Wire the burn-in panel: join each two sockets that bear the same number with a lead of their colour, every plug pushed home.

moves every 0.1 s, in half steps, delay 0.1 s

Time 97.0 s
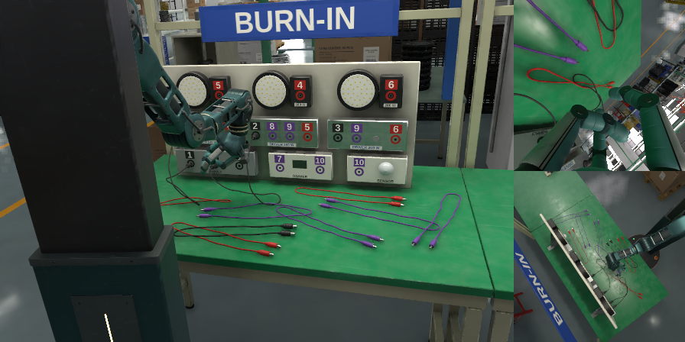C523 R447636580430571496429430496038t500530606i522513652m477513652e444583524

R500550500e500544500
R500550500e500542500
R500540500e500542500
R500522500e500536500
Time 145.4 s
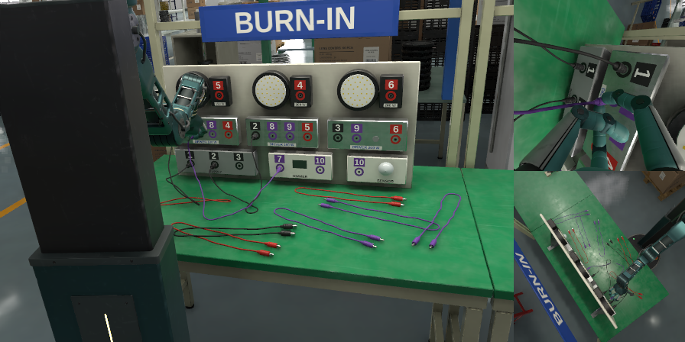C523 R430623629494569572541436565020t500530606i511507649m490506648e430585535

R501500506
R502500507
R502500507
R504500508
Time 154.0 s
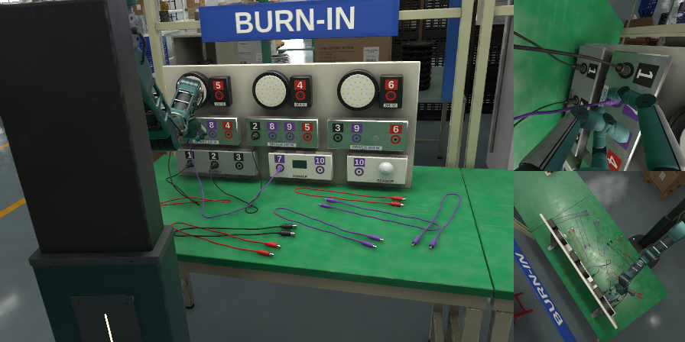C523 R429624628497567574543434561038t500530606i524514653m479512653e428588533

hold
hold
Ri499499500
hold
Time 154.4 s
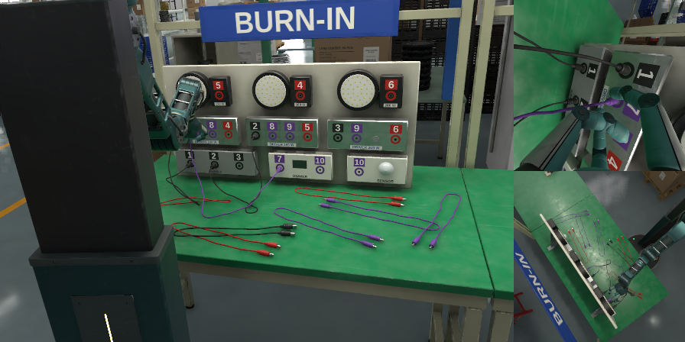C523 R429624629497567574543434561038t500530606i523513652m478512653e428588533

hold
R501482480504500498500
R501464454508500496500
R496460425511502496500
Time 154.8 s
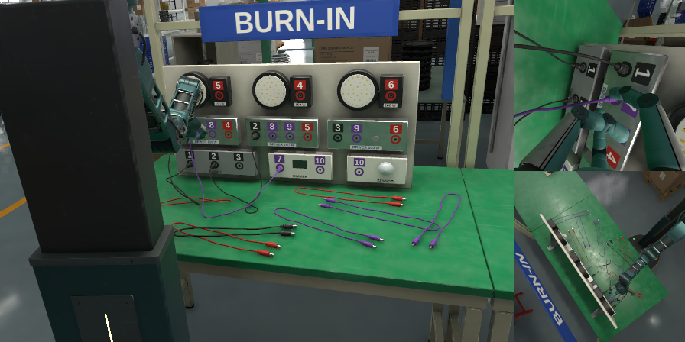C523 R429621624498565576542431559038t500530606i522513653m478512653e428591528

R494470405511504496500
R513492400507514495500
R539512406501528493500
R558528418496536492500
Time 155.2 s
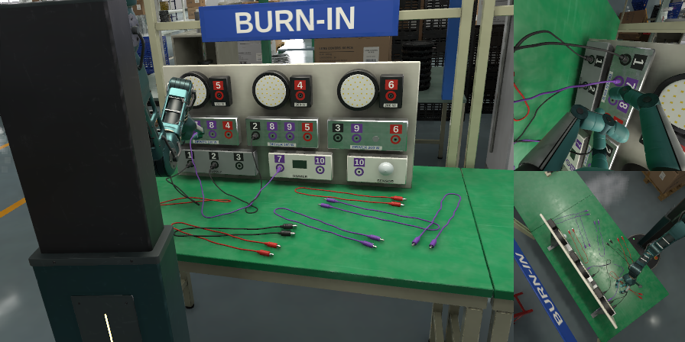C523 R431617607506561579544427553038t500530606i522513653m478512653e426598515

R569534427493540492500
R575534432492542494500
R578534432491544492500
R579536433491544492500
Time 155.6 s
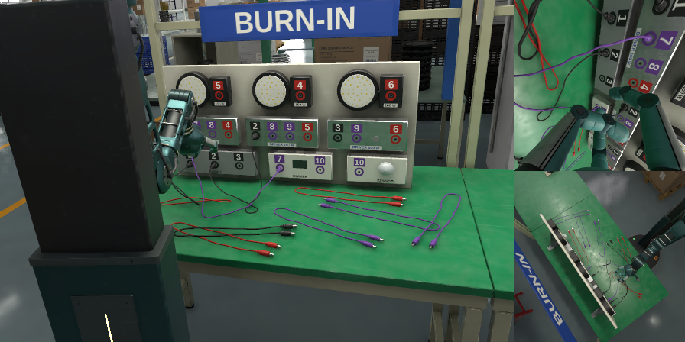C523 R449625589535564569555427540037t500530606i522513653m478512653e425603498

R578536434489544494500
R578534434489544494500
R577534436488542496500
R578534434490542497500
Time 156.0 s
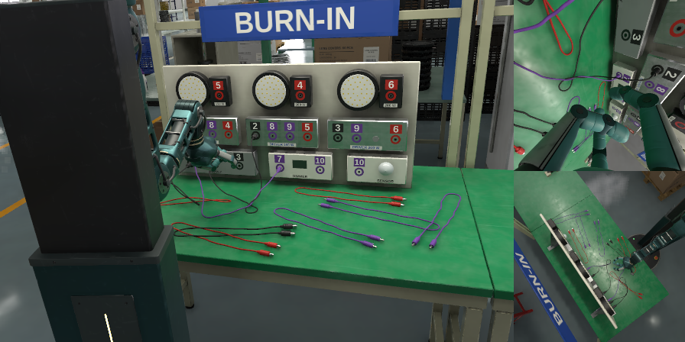C523 R466633574556567549563427527038t500530606i522513653m478513653e424604492

R580534436490542497500
R580534436488542498500
R580534436488542498500
R581534437489544501500
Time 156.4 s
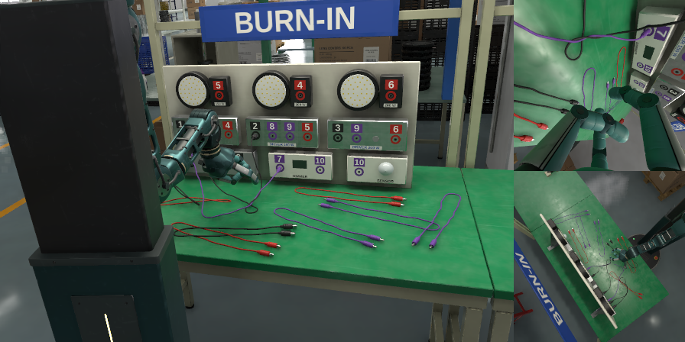C523 R482639561567569527568428514037t500530606i522513653m478513653e425604491

R580536439489542501500
R571540444489538501500
R559544452492530501500
R539546467494520501500
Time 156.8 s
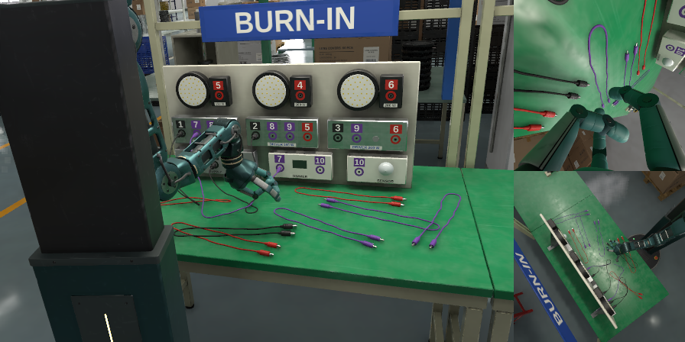C523 R499649547571570500570429498037t500530606i522513653m478513653e431603495

R522544482497512500500
R508534493
R501522498
R499510502
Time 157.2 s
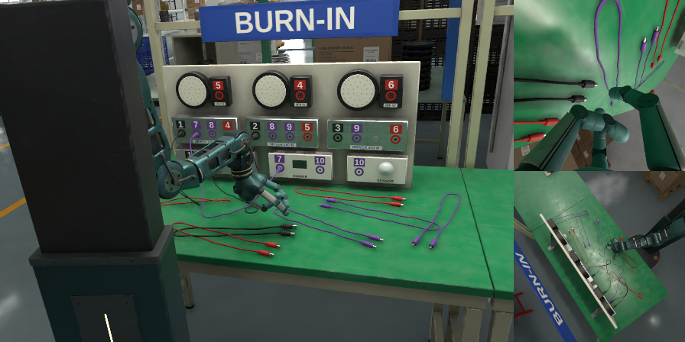C523 R502656544571570495570429495038t500530606i522513653m478513653e432603496

hold
hold
hold
hold
hold
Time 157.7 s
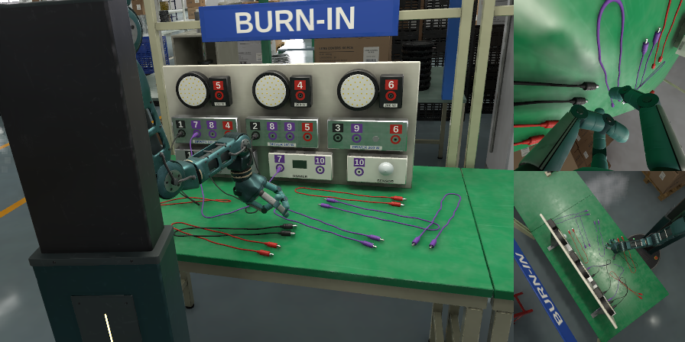C523 R502657545571571495570429495037t500530606i522513653m478513653e432603496

R501514498
R503528497
R501536496
R501538496500498500500
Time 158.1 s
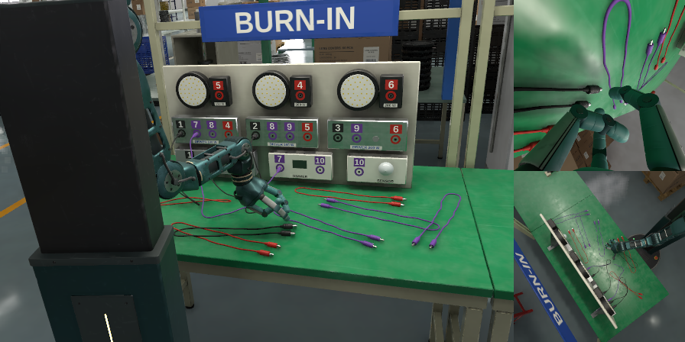C523 R502661544571571495570429495038t500530606i522513653m478513653e432603496

R500536497
R500528500
R500518500
R500510500
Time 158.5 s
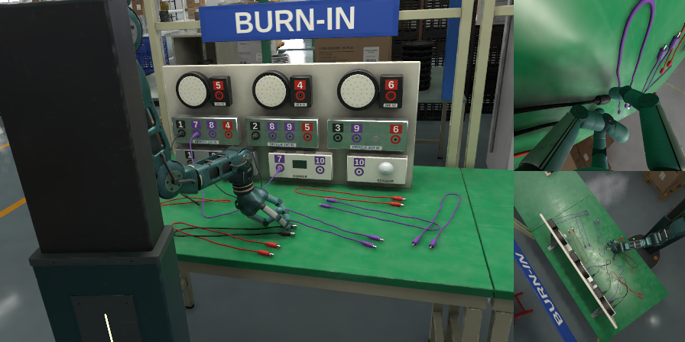C523 R502668544571571495570429496037t500530606i522513653m478513653e432603496

R500504500
hold
hold
hold
Ri491495500m509495500
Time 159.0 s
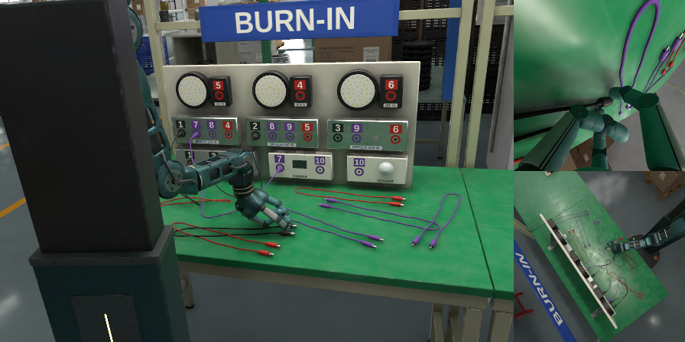C523 R502668544571571496570429496037t500530606i522513653m478513653e432603496

Ri481489492m521488490
Ri478487487m522487487
Ri478488486m522487486
Ri479488485m521488485
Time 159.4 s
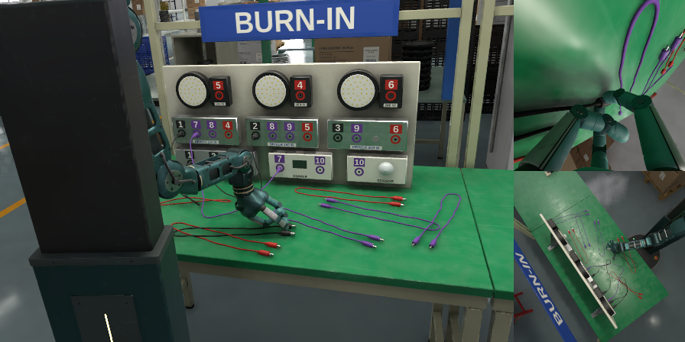C523 R502668544571571496570429496023t500530606i513507650m487507650e432603496

Ri479488485m521488485
hold
hold
hold
R500488500
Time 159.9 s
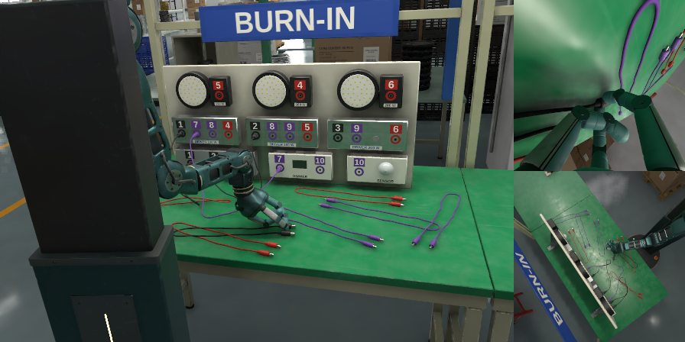C523 R502668544571571496570429496023t500530606i513507649m487507650e432603496

R500472500
R500450500
R500440500
R500458500
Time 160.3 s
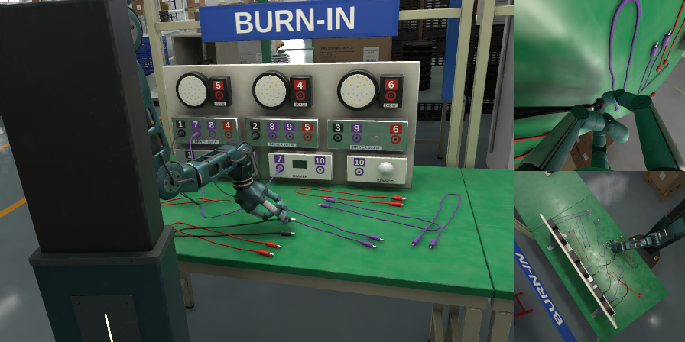C523 R502659544571571496571429496023t500530606i513507649m488507650e431603495

R500484500
hold
hold
R490476510508492496500
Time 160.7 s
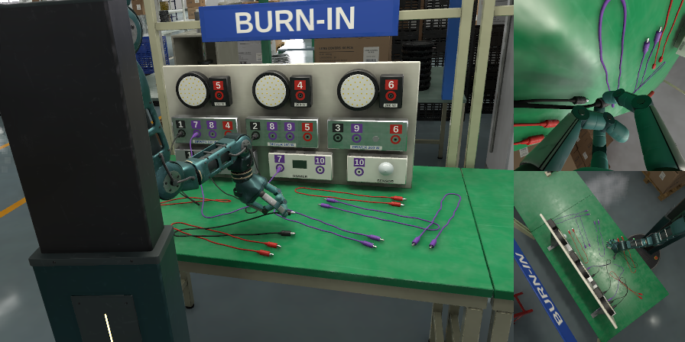C523 R502657544571571496571429496023t500530606i513507649m488507650e431603495

R478450518518482494500
R466428527523472493500
R461414530529466493500
R458408533533462493500
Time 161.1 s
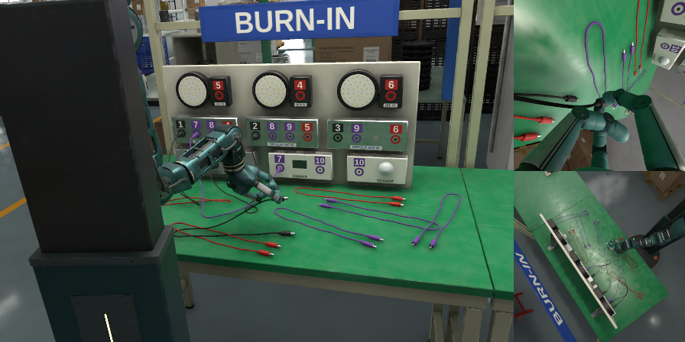C523 R497645549572567516568427497023t500530606i513507649m488507650e427604490

R460406534532462495500
R460406537532460498500
R462408538534460499500
R462412541532458502500
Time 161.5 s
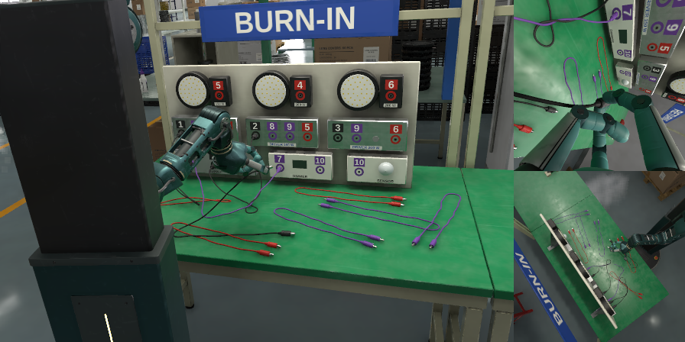C523 R487622558562555555567426498023t500530606i513507649m488507650e421605483

R458420549526456503500
R456452567510452500500
R455488585493450497500
R459524593478454490500
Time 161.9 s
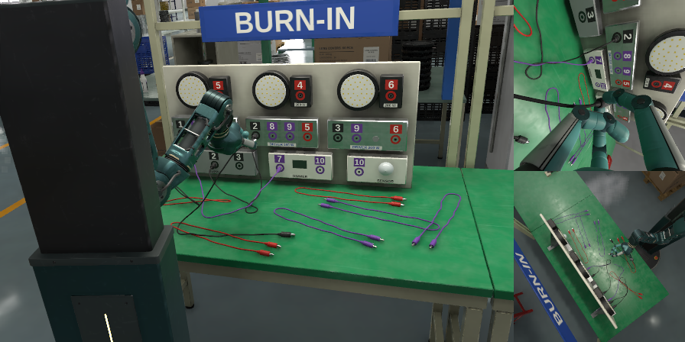C523 R477611572539551577565426516023t500530606i513507649m488507650e428604490

R463548591468460485500
R464558589467462481500
R467558586469462478500
R469554580473464476500
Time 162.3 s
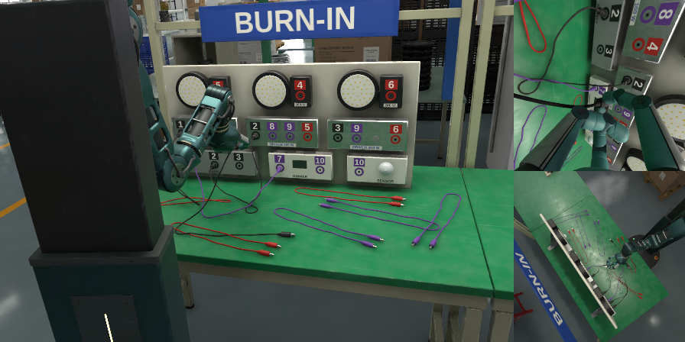C523 R470622589526562574549426545023t500530606i513507649m488507650e433601501

R471548574476468476500
R477540561481472479500
R481530546487478484500
R488518524492488491500
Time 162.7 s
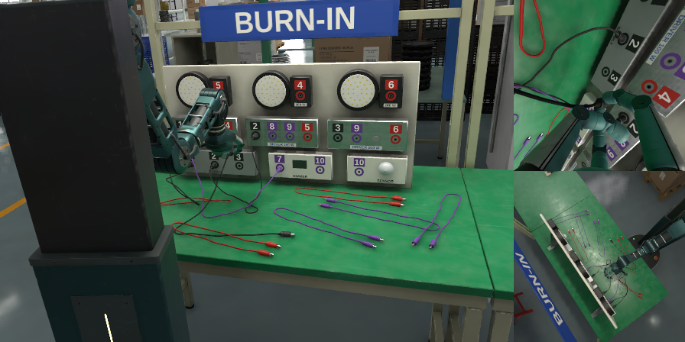C523 R464632605520570568522429567023t500530606i513507649m488507650e434596517

hold
hold
hold
hold
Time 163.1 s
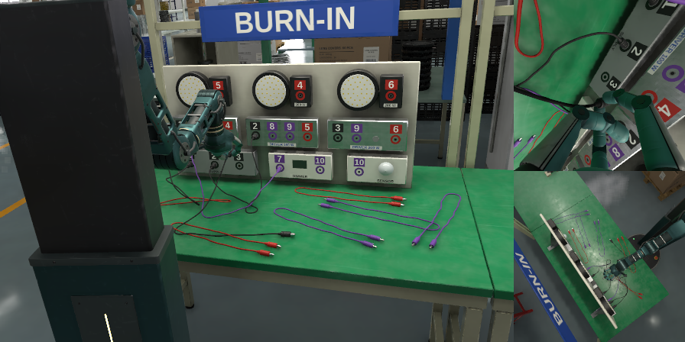C523 R463633606520571567520430568023t500530606i513507649m488507650e434595518

hold
R500504500
R500516500e500518497
R500534500e500536500
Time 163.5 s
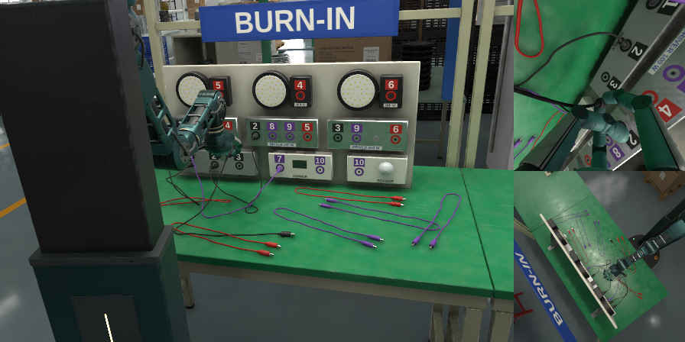C523 R463634606520571567520430568023t500530606i513507649m488507650e434595518

R500548500e500546497
R502550501e500544497
R500548500e500544497
R500540500e500544500
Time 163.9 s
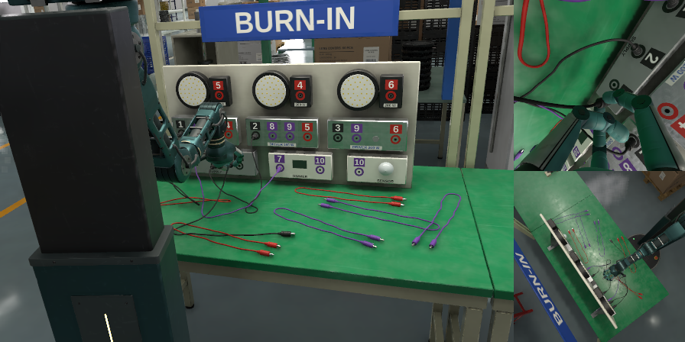C523 R463644606520571568520430568023t500530606i513507649m488507650e433604518

R500522500e500534500
R500506500
hold
hold
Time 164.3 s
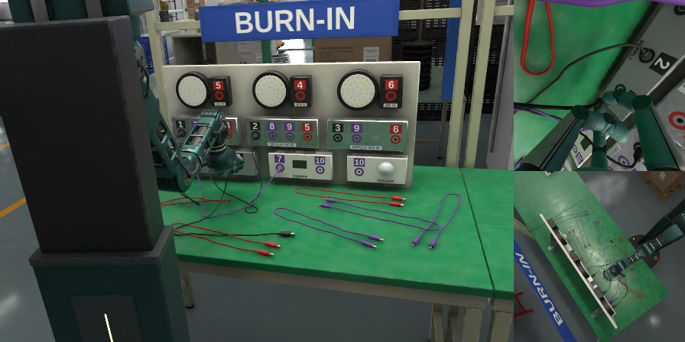C523 R463648606520571567520430568023t500530606i513507649m488507650e434610518

hold
hold
R505500519
R511500537
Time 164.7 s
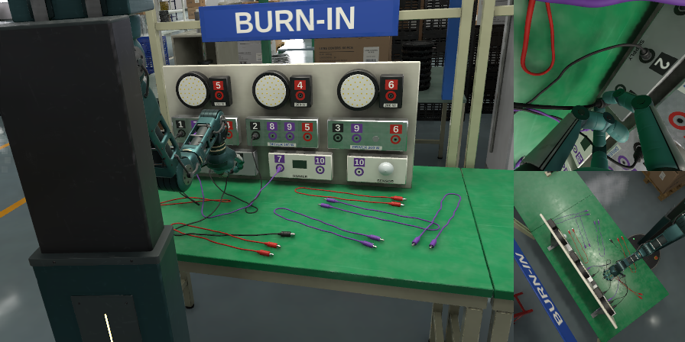C523 R463648606520571567520430568023t500530606i513507649m488507650e434610518

R513500544
R511502537
R507500526
R503500515
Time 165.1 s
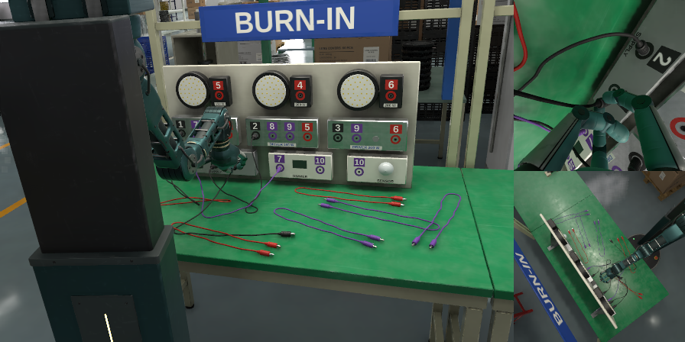C523 R466648615520571567520430568023t500530606i513507649m488507650e436606525

R501500506
hold
hold
hold
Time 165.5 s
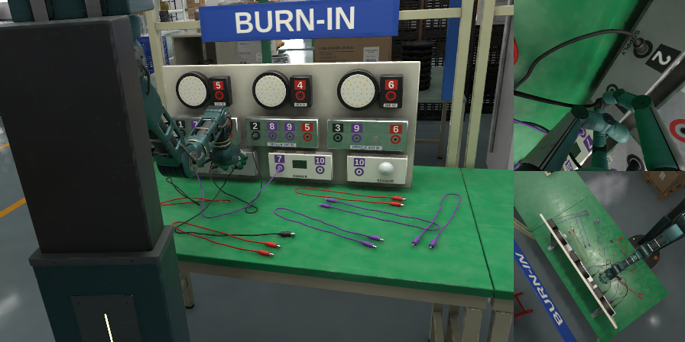C523 R466648616520571567520430568023t500530606i513507649m488507650e436605527

hold
hold
R499508504503502500500
R500516510503504500500
R497520513503504500500
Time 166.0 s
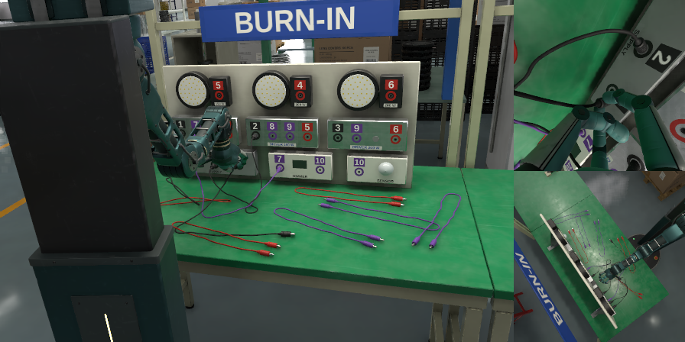C523 R466649616521571568520429568023t500530606i513507649m488507650e436605527

R497518513501504498500
R497514507501504498500
R498508506
R500504503
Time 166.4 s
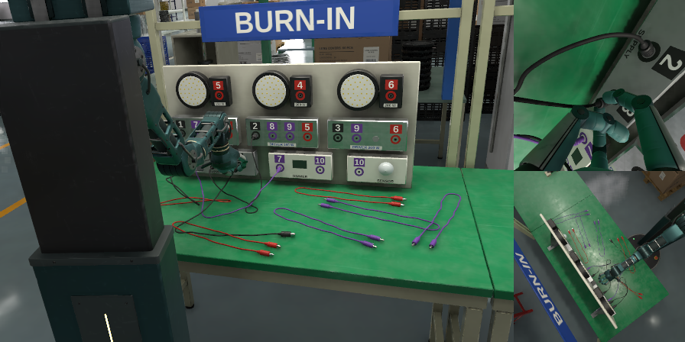C523 R465653619523569568522428566023t500530606i513507649m488507650e436604528

R503500505
R503500505
R502500507
R501500508
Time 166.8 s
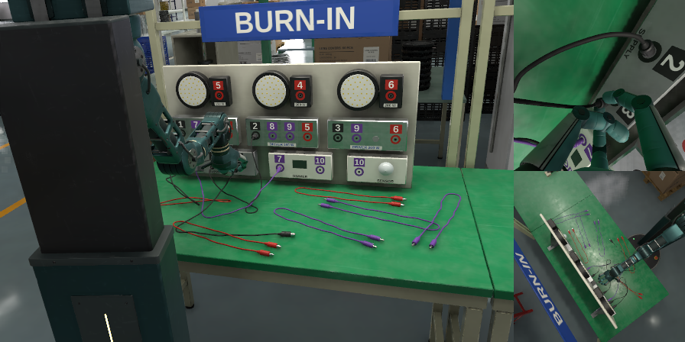C523 R466653620523569568522428566023t500530606i513507649m488507650e436604529

R502498510
R502498510
R502500507
R502500507
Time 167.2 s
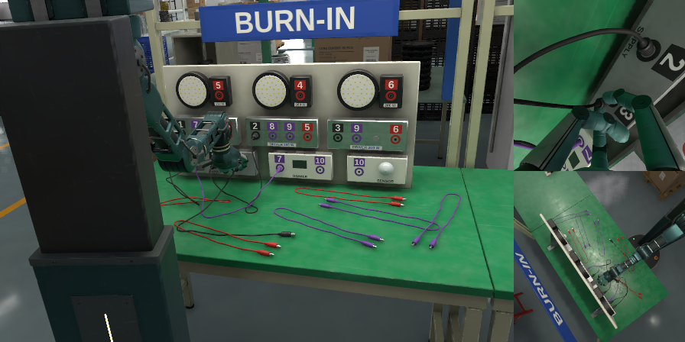C523 R466653621523569568522428566023t500530606i513507649m488507650e436602531

hold
hold
hold
R505500504500502500500
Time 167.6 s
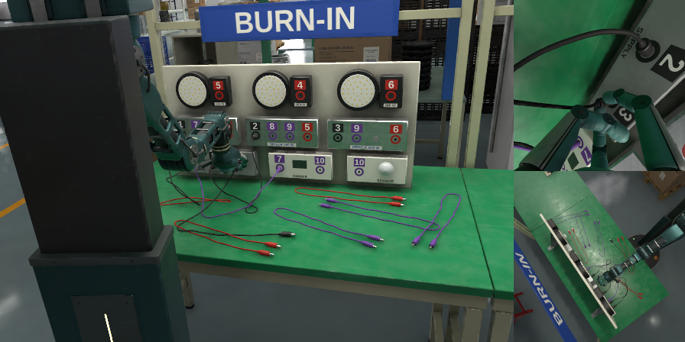C523 R466653622523569568522428566023t500530606i512507649m487507650e437602532

hold
hold
R503500505
R504500508501500498500
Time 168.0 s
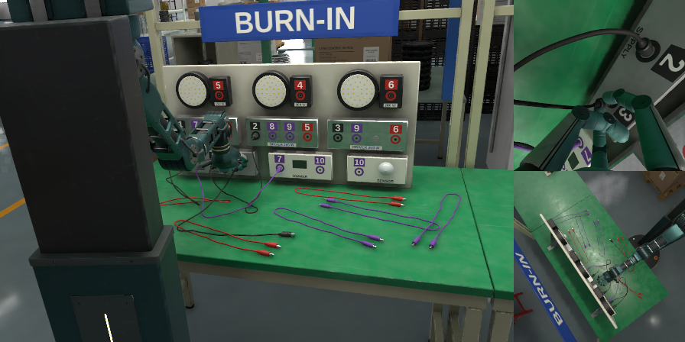C523 R466653622523570568522428566023t500530606i512507649m487507650e437602532

R506500515
R508500519
R508500519
R510500523
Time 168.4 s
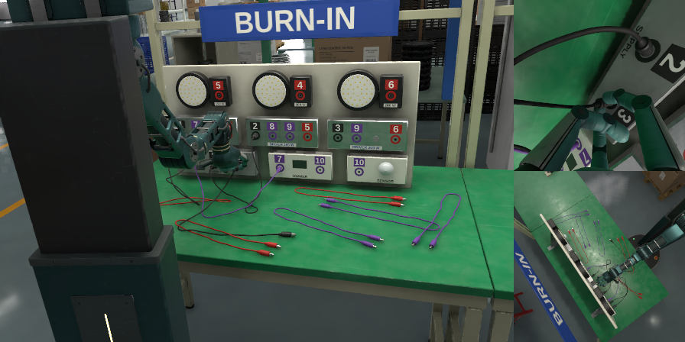C523 R466653623523569568522428566023t500530606i512507649m488507649e437600533

R510500526
R510502526
hold
hold
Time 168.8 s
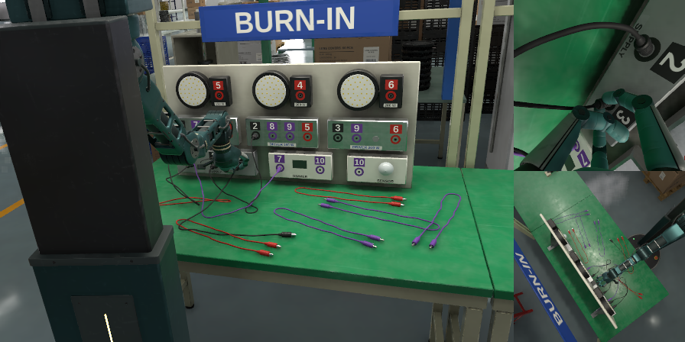C523 R467653625523570568522428566023t500530606i512507648m487507649e437599535

hold
R507500513
R503500505
R502500501
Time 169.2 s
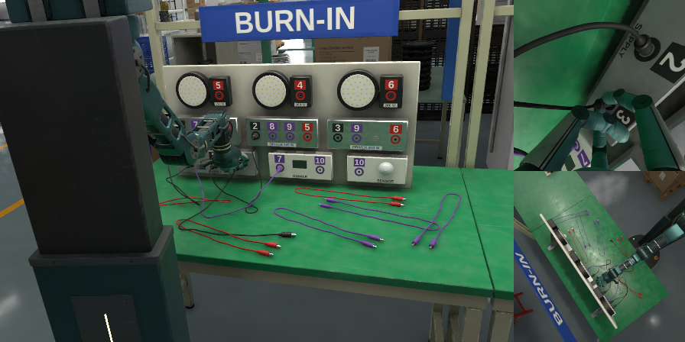C523 R467653624524569568522428566023t500530606i512507648m487507649e437600534

R500500497
R500500497
R500500497
hold
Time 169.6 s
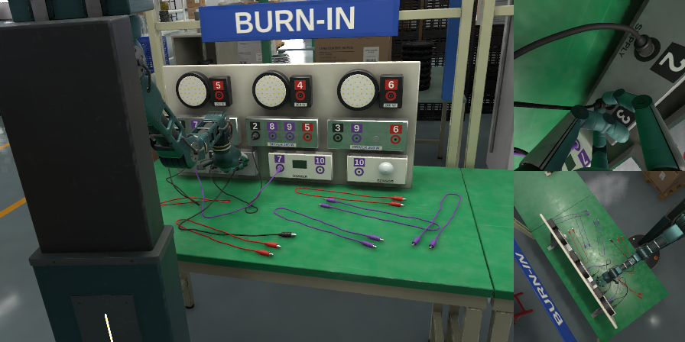C523 R467653624524569569522427565023t500530606i512507649m487507649e437601533

R500502497
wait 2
Ri510506498m490506498
hold
R500500497i511506497m489506497
Ri511506501m489506501
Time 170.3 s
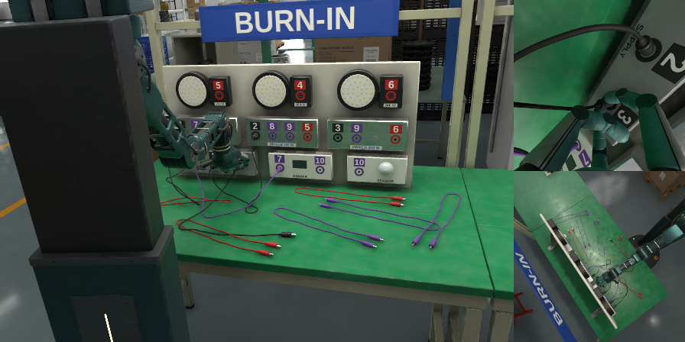C523 R467654624524569568522428566034t500530606i519511647m480511647e437601533

Ri504502504m496502504
Ri499499505m501499505
Ri496498504
hold
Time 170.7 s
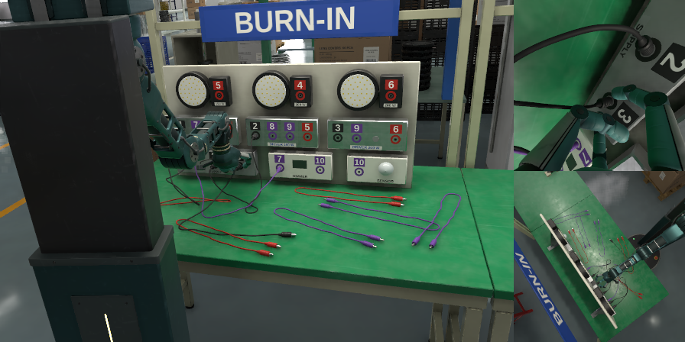C523 R467653624524569568522428565043t500530606i525515650m474515650e437601533

Ri498499501m502499501
hold
hold
R494480482
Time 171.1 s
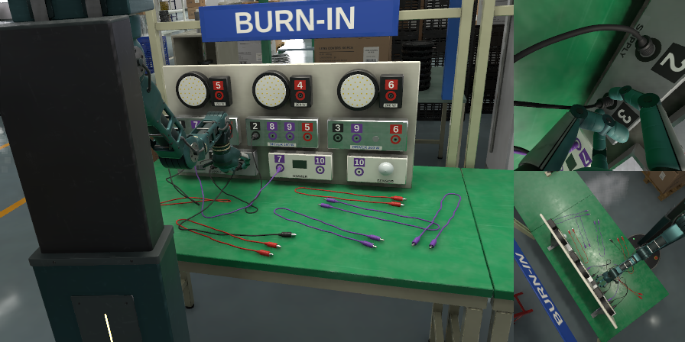C523 R467653624524569568522428565038t500530606i522513652m477513652e437601533

R488460460
R481456431502500501500
R479462408503504503500
R490472394509518505500
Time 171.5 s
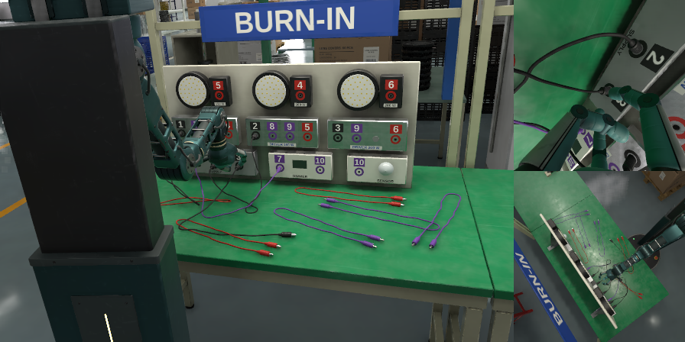C523 R464646613524569569522427565038t500530606i522513652m478513652e435606526

R505482391515532507500
R521488394522544508500
R531490394528550507500
R535490395530552504500
